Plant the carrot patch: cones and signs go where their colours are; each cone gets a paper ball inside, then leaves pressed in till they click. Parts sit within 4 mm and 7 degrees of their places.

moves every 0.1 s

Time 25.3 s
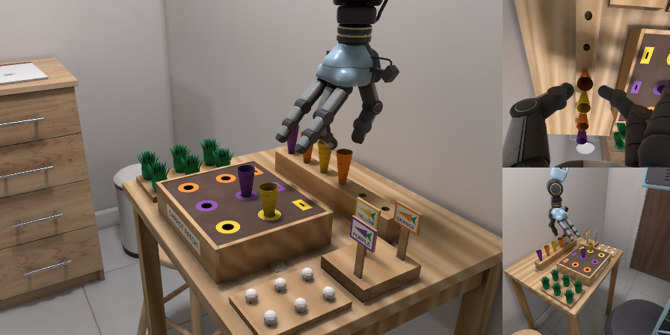C524 R546580461500600500414500450040t500467676i530625657m500531678r470624657e531408411

R501521500
R500516499t500503500m500497500
R500511499t500504499i500499501m500496499r500498502
R500506500t500502500i500500499m500499500r500501500
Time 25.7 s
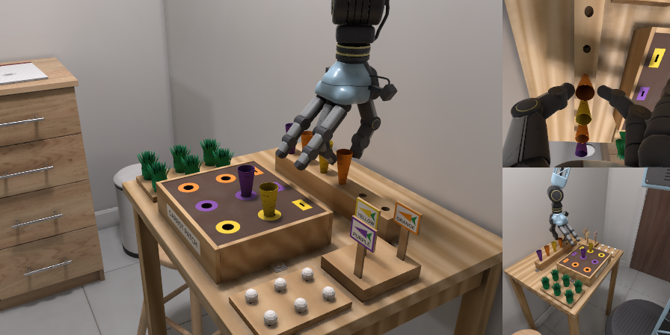C524 R547587461500600500414500449036t500469676i530625657m500528678r470624657e532414413

R500504500t500504500m500497500
Rt500505500i500501499m500497501
hold
Rt500505500m500496500
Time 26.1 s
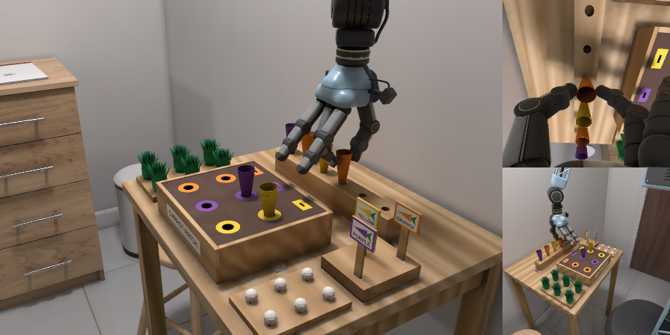C524 R547588461500600500414500450029t500473676i530622660m500525678r470625656e532415414

Rt500505500m500495500
Rt500501500m500498500
Rt500502499i500501499m500495498r500498502
Rt500503499i500497502m500493498r500494505
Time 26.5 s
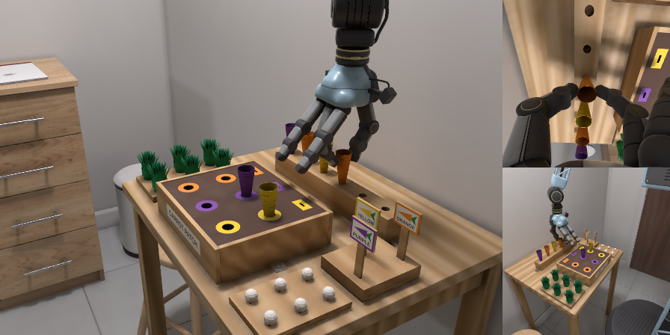C524 R547588461500600500414500450025t500475676i530622659m500524678r470625657e532415414

R500499500t500505499i500495504m500493498r500493506
R500490500i500495504r500492506
R499479500i500498502r500492506
R497466500r500492506
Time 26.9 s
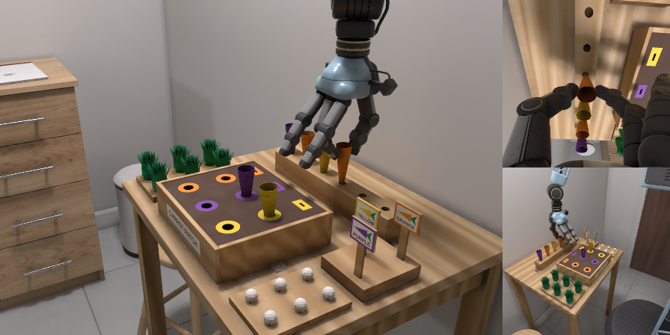C524 R546582461500600500414500450024t500476676i530614666m500523678r470615665e531412413

R491459499i500500499r500492505
R475463499500500500500r500493504
R458474499i500498501r500495503
R448485500i500494504r500497502
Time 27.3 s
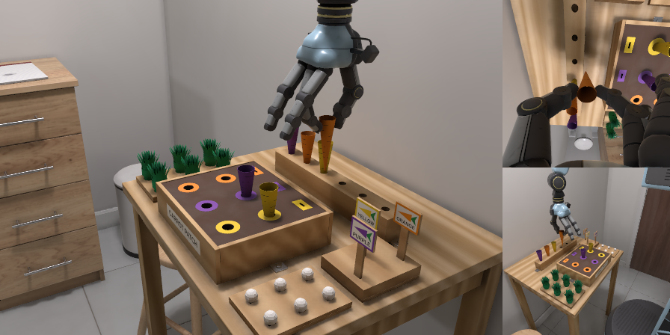C524 R535569461501600500414501450024t500476676i530613666m500523678r470607670e525397413

R446491499i500492505
R445496498
R446498498
R448500499
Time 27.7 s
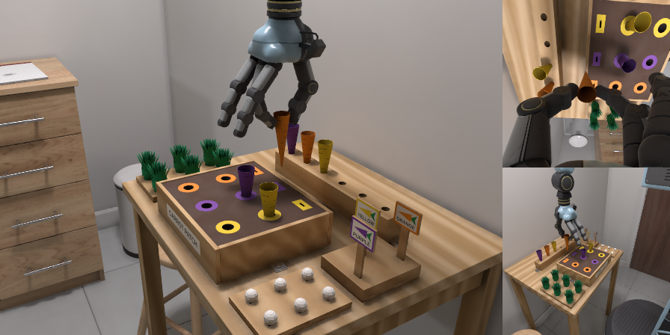C524 R513568460500600501414501450024t500476676i530606671m500523678r470606671e510389427

R450502499
R454503499
R457505499
R462506498
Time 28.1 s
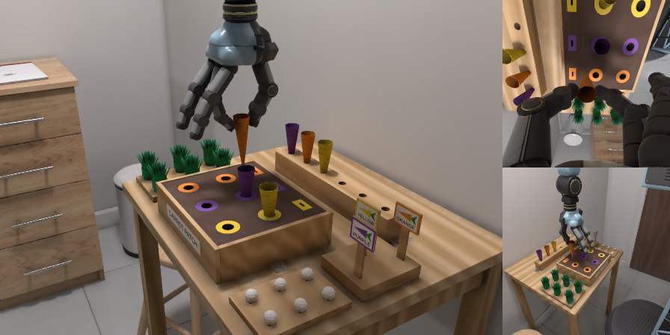C524 R495569460500600501414500450024t500476676i530605671m500523678r470606671e492386442

R471507498
R482505499
hold
hold
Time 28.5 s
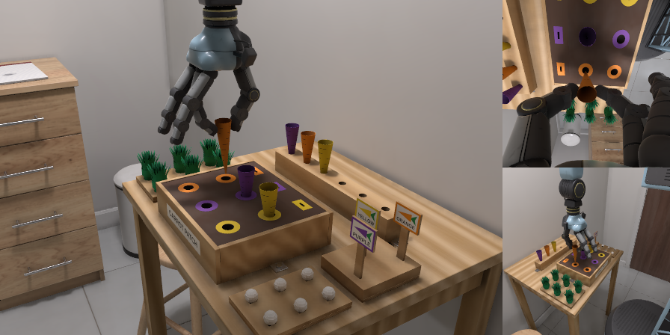C524 R488571460500600500414500450024t500476676i530605671m500523678r470606671e482387451

R500500499
hold
R500501500
R501510500
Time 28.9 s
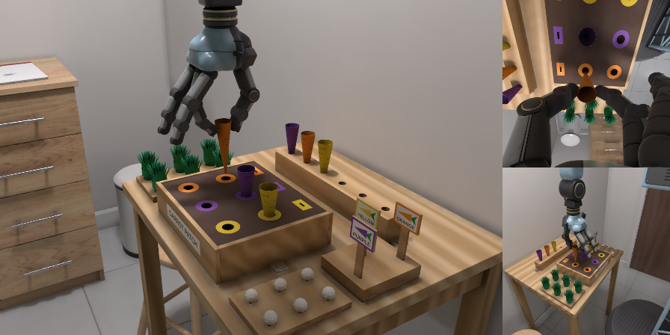C524 R488571460500600500414500450024t500476676i530605671m500523678r470606671e482387451

R500522500e489521520
R500532500e482532529
R499536501e481536530
R500529500e485531523
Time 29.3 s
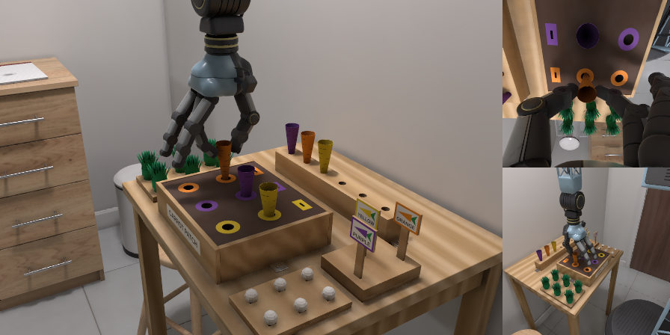C524 R488584460500600500414500450024t500476676i530605671m500523678r470606671e478399459

R501519500t500503499m500495499e489520515
R500509500t500501500m500498500e493510508
R499504500t500499500m500501500e496505504
Re497502502
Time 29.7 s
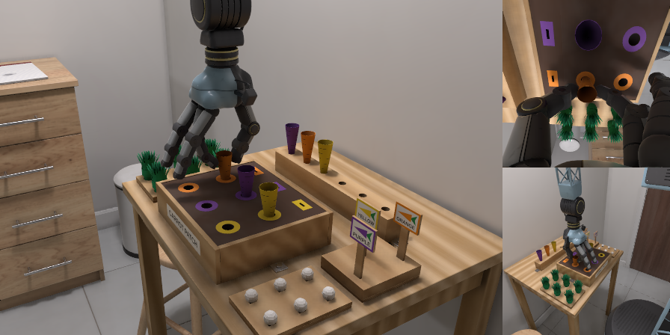C524 R488588460500600500414500450026t500475676i530605671m500525679r470606671e475404463

Rt500499500
Rt500499500m500501500
Rt500497500m500503500
Rt500495500m500504500
hold
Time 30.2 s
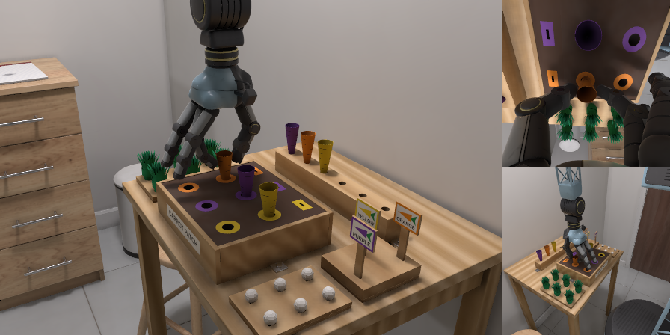C524 R488588460500600500414500450031t500472676i530605671m500527679r470606671e475404463

R500499500t500499500i500509495m500500499r500508495
R500494500t500497500i500513491m500502500r500513491
R501488500i500515489m500503500r500515489
R505481501i500511491m500503500r500512491
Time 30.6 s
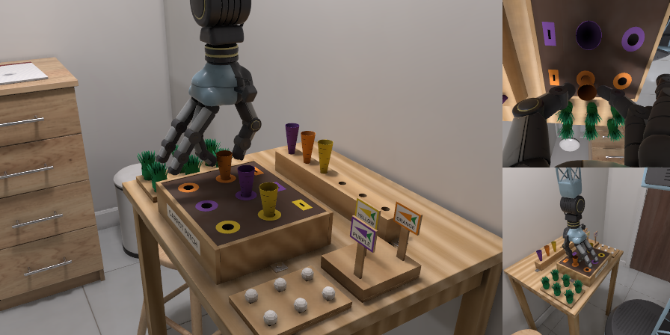C524 R488586460500600500414500450037t500469676i530616664m500529678r470616664e476402462

R511478503
R521482505i500504497r500504497
R529488508t500499499i500502498r500501499e550490462
R533493508e550497462
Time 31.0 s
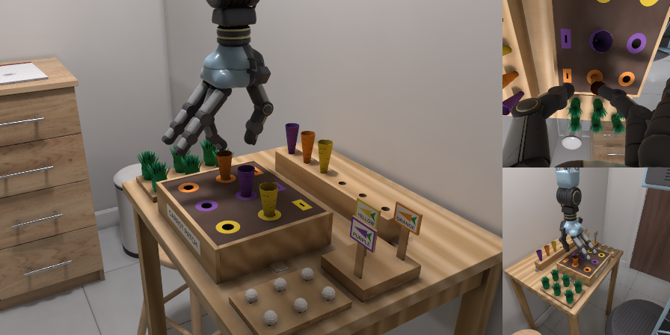C524 R496579462501600500414501449040t500468676i530625657m500531678r470624658e490395451

R538494511e548501462
R545495512i500504496r500502498e546505462
R551497514i500505496
R554499515
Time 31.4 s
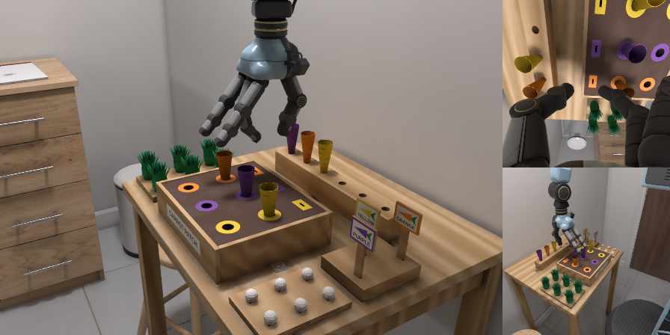C524 R513576467500600500414500449040t500467676i530622660m500531678r470622659e508397435

R555501515r500503497
R554501515i500501499
R545502512
R533501510
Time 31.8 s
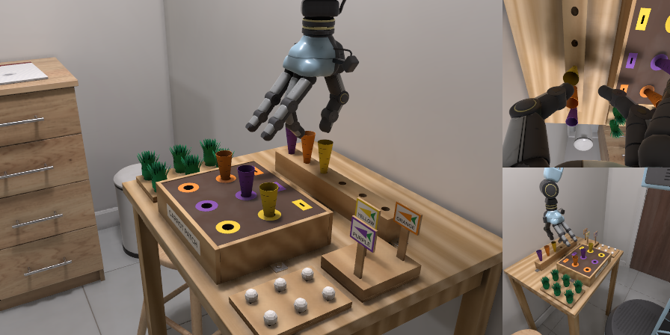C524 R534577472500600499414499449040t500467676i530625657m500531678r470622659e523405422

R519500506r500504496
R508500503
hold
hold
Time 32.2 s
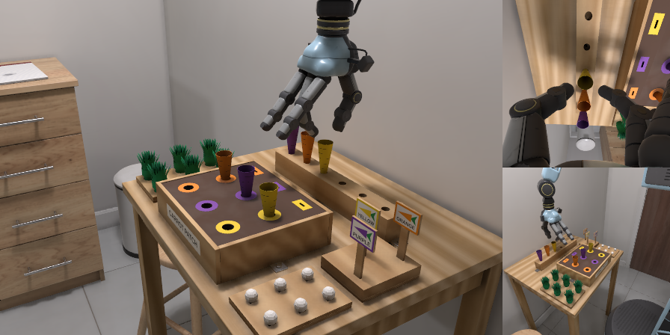C524 R539577474500600500414500450040t500467676i530625657m500531678r470622659e526408419

hold
R500510500
R500520500t500501500m500499500r500503498
R500524500t500502500i500498501m500496499r500502498
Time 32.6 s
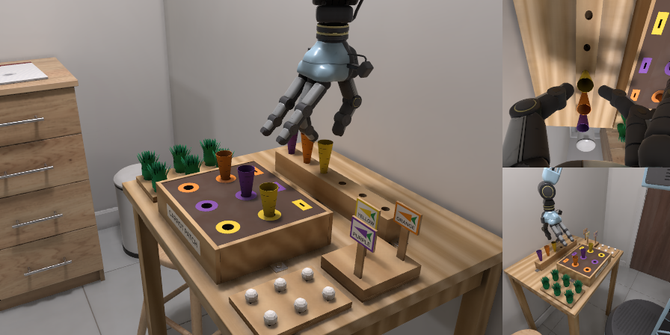C524 R539581474500600500414500450040t500467676i530625657m500531678r470622659e526411421

R500519500t500501500i500500499m500499500r500502498
R500513500i500500499m500499500
R500509499t500503499i500498502m500495499r500497502
R500505499t500501500i500501500m500499500r500501499
